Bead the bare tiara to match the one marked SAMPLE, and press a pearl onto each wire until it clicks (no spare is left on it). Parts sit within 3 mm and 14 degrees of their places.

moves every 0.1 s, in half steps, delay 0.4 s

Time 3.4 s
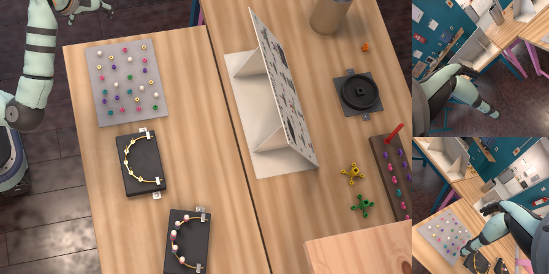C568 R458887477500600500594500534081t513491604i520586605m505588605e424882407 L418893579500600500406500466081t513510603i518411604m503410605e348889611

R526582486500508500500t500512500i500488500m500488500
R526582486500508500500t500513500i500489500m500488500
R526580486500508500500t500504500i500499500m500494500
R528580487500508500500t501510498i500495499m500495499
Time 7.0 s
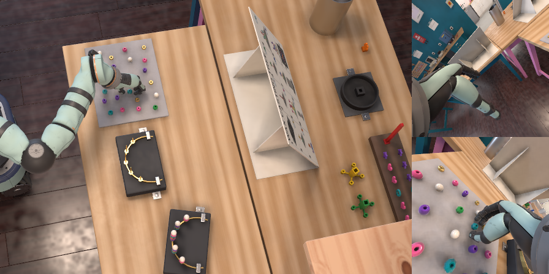C568 R483968467500600500599500512024t513521604i520558605m505557605e426923396 L418893579500600500406500466081t513510603i518411604m503410605e348889611

hold
R496498501
R496494501t500502500i500497500m500498500
R496494499t500504500i500495500m500496500
R496494499i500495500
Rt500504500i500495500m500496500
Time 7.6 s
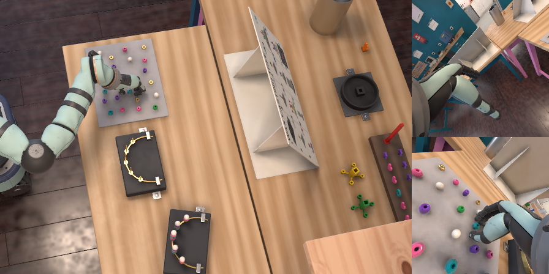C568 R483969467500600500599500512024t513521604i520558605m505557605e426924396 L418893579500600500406500466081t513510603i518411604m503410605e348889611

Rt500503500i500495500m500496500
Rt500503500i500495500m500496500
Rt500503500i500494500m500496500
Rt500503500i500494500m500496500
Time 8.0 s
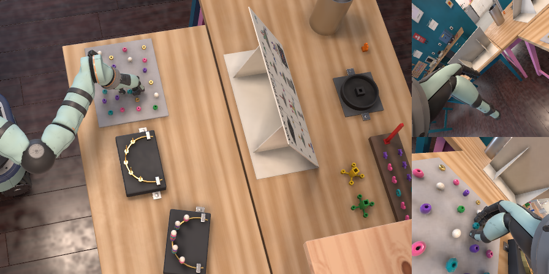C568 R482968467500600500599500512017t513524604i520553605m505554605e426923396 L418893579500600500406500466081t513510603i518411604m503410605e348889611

Rt500499500i499499499m500498500
Rt500504499i499498499m500499499
Rt501509497i499497498m500498498
Rt501512496i499495498m500497498
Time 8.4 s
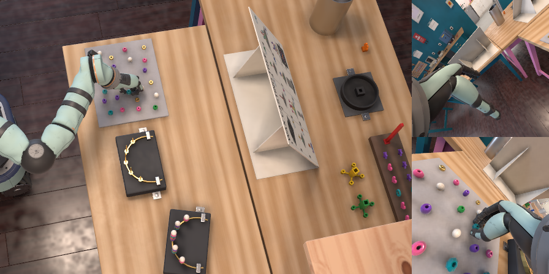C568 R482968467500600500599500512010t513526604i521548606m505550605e426923396 L418893579500600500406500466081t513510603i518411604m503410605e348889611

Rt501511497
Ri498494498m500496498
hold
hold
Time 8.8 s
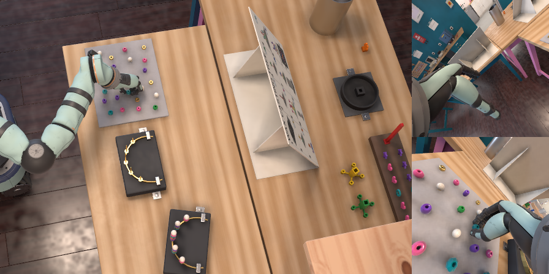C568 R482968467500600500599500512008t513527604i520547605m505549605e426923396 L418893579500600500406500466081t513510603i518411604m503410605e348889611

R499482498
R498464493
R498452470
R499446444
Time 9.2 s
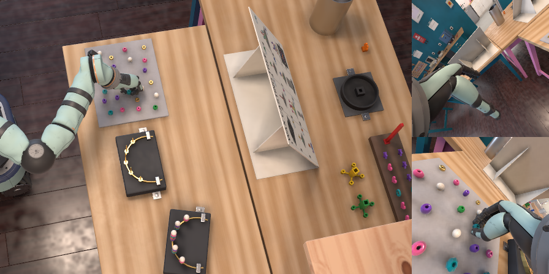C568 R482968467500600500599500512008t513528604i520547605m505549604e426923396 L418893579500600500406500466081t513510603i518411604m503410605e348889611

R498444423500502500500
R497448410
R497452404
R498458400
